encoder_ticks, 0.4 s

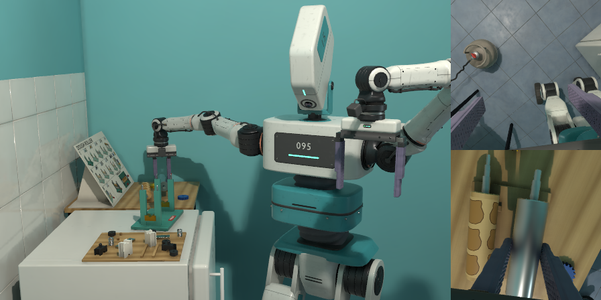R joints 79 123 -103 34 -68 83 44, -127 -811 68, -1 0 -100, -71 71 0, 43. L joints -12 137 35 111 -42 87 -140, 353 262 299, 0 0 -100, 0 -100 0, 128. Torso joints 356. Base. Camera 1494 613 607, -82 -55 -18, -55 83 -1
2943,3447,880,2430,1271,2994,2546,43,1915,3606,2451,3308,1575,3042,450,128,356,0,0,2048

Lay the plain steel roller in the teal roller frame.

2766,3530,1084,2554,1286,3087,2642,34,1916,3604,2450,3307,1575,3044,449,128,355,0,0,2048
